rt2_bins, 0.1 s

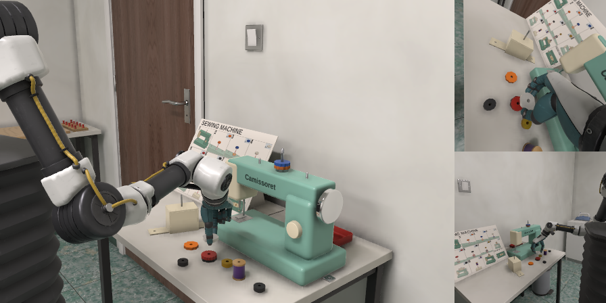R 453 -311 70, 0 1 -100, 88 47 0, 35, tips 15 21 124, 25 71 125, 6 71 125, -10 43 56, -22 42 51. Base. Camera -429 -879 559, 84 49 -24, 51 -86 1

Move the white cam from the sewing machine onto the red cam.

0 128 128 119 128 128 128 203 128 128 128 128 128 128 128 128 128 128 128 128 128 128 128 128 128 128
